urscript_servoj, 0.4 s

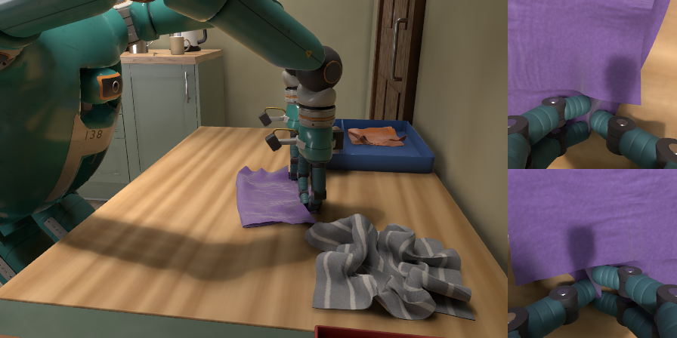R joints 129 47 -120 76 123 -57 -65, 603 -139 14, -1 7 -100, -26 96 7, 0, tips 0 -6 141, 12 8 144, -12 7 144. L joints 124 37 -104 78 108 -63 -19, 566 16 16, 1 -6 -100, -16 99 -6, 0, tips 0 7 143, 12 -9 145, -12 -8 145. Torso joints 373. Base. Camera 626 -845 318, -17 93 -32, 98 18 -1
servoj([2.2428, 0.8179, -2.0958, 1.3181, 2.1427, -0.9931, -1.1268]) # right
rq_move(255) # right
set_thumb([0.000, -0.006, 0.141]) # right
set_index([0.012, 0.008, 0.144]) # right
set_middle([-0.012, 0.007, 0.144]) # right
servoj([2.1641, 0.6418, -1.8163, 1.3576, 1.8763, -1.1066, -0.3284]) # left
rq_move(255) # left
set_thumb([0.000, 0.007, 0.143]) # left
set_index([0.012, -0.009, 0.145]) # left
set_middle([-0.012, -0.008, 0.145]) # left
set_torso([0.373])
set_base([0.000, 0.000, 0.0000])

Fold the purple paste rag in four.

servoj([2.2595, 0.7924, -2.1155, 1.3179, 2.1178, -1.0071, -1.0906]) # right
set_thumb([0.000, 0.017, 0.127]) # right
set_index([0.012, -0.012, 0.134]) # right
set_middle([-0.012, -0.012, 0.134]) # right
servoj([2.1730, 0.6096, -1.8242, 1.3242, 1.8805, -1.1483, -0.3266]) # left
set_thumb([0.000, -0.018, 0.127]) # left
set_index([0.012, 0.014, 0.133]) # left
set_middle([-0.012, 0.013, 0.134]) # left
set_base([0.000, 0.000, 0.0001])
